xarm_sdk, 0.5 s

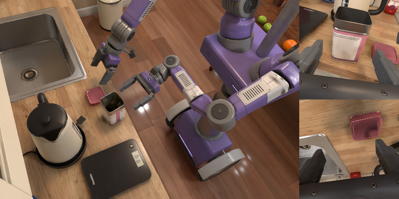R 631 -216 98, 50 0 -87, 0 100 0, 94. L 560 -69 74, 95 18 -26, 18 -98 0, 94. Camera 779 414 908, -30 -45 -84, -90 44 8
right.set_servo_cartesian([630.6, -215.7, 98.4, -179.8, 30.0, -179.8])
right.set_gripper_position(850)
left.set_servo_cartesian([559.8, -69.1, 74.3, -179.0, -75.0, 9.6])
left.set_gripper_position(850)

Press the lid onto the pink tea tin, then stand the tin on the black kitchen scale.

right.set_servo_cartesian([630.5, -215.5, 98.6, -179.8, 30.0, -179.8])
left.set_servo_cartesian([570.8, -66.0, 69.0, -179.7, -75.0, 10.5])
